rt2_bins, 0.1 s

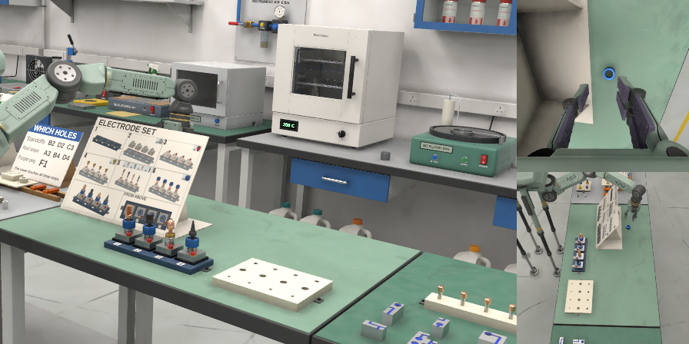R 816 -169 123, -15 0 -99, 99 1 -15, 46. Base. Camera -747 -1431 584, 83 51 -22, 53 -84 7

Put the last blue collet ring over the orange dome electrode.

0 128 128 122 128 128 128 157 128 128 128
